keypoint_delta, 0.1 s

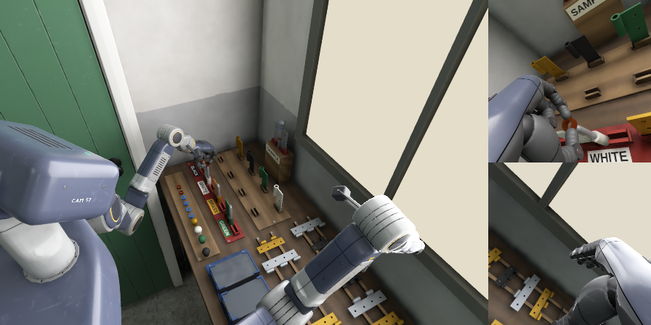R 301 579 355, 0 100 0, 83 0 55, 96, tips 15 -12 123, 21 106 124, 4 106 125, -13 107 122, -28 104 102. L -146 779 871, 4 100 3, -71 5 -70, 6, tips 18 -32 107, 18 -60 108, 7 -45 65, -10 -41 58, -22 -41 52. Base. Camera 1749, 0 66 75, 100 0 0

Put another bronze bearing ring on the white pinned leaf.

R500500500500500500500500500 L500511500504500504496500496t500498499i501505498m500500500r500500500l500500500
